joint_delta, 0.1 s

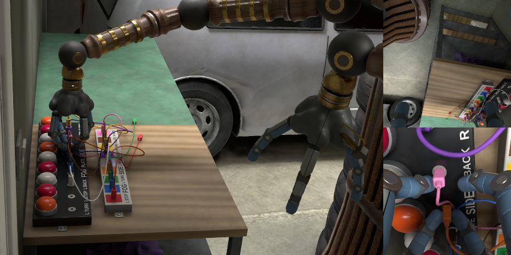R joints 36 77 -99 58 86 -74 -102, 843 -322 48, 1 5 -100, -57 82 4, 44, tips 0 -34 179, 34 0 178, -10 30 174, -30 10 174. L joints 99 97 -84 143 -75 78 102, 395 367 323, 5 -20 -98, 53 83 -15, 195, tips 0 110 179, 110 0 179, 0 -110 179, -110 0 179. Torso joints 452. Base. Camera 891 1336 885, -23 -88 -42, -97 20 10

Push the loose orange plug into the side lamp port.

R503503503504502496500488t500510496i486500494m509494500r506491500 L500500499500499500500500 B500500500
